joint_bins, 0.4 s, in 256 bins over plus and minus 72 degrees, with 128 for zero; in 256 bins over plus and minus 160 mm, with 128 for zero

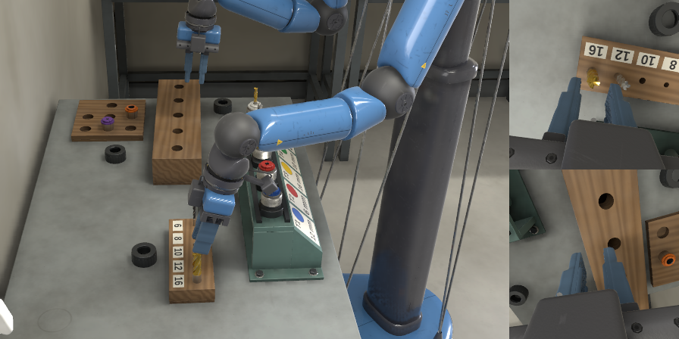R joints 10 -10 125 0 -109 -72, 377 -268 197, 10 -2 -99, 87 -48 10, 22. L joints 2 17 79 7 -83 -26, 595 206 129, 24 -11 -97, -41 -91 0, 29. Torso joints 837. Base. Camera 1051 1127 947, -44 -72 -54, -87 50 4

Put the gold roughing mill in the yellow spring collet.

128 128 128 128 128 128 59 127 132 108 128 144 127 79 128 128 128 128
